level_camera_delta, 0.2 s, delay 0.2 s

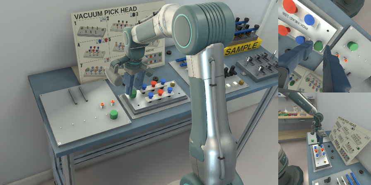R 43 766 840, -1 100 1, -72 0 -69, 35. Camera 824, 7 67 74, 99 -11 0

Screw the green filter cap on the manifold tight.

R516500495499399500500
